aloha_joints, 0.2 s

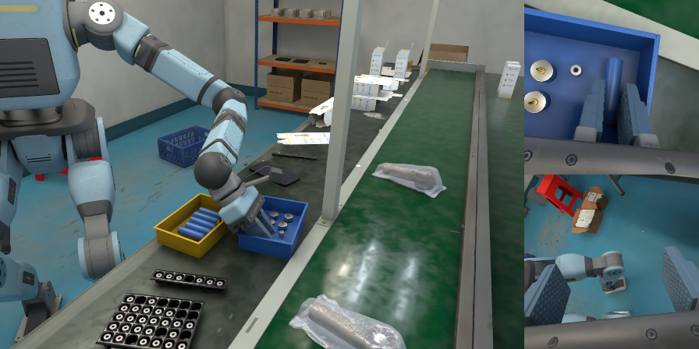R joints 43 22 -26 106 -82 90 -15, 537 -92 1036, -21 86 -47, 92 1 -39, 94. L joints 37 51 -42 86 -160 81 80, 668 570 778, 37 53 -76, 82 -57 0, 17. Torso joints 219. Camera 1285 362 1252, -85 27 -45, 30 95 2
[0.637, 0.896, -0.728, 1.496, -2.785, 1.408, 1.394, 0.18, 0.757, 0.389, -0.461, 1.852, -1.423, 1.563, -0.263, 1.00, 0.219]

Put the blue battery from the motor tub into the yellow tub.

[0.646, 0.905, -0.722, 1.512, -2.775, 1.426, 1.387, 0.12, 0.757, 0.389, -0.461, 1.853, -1.423, 1.563, -0.263, 1.00, 0.219]
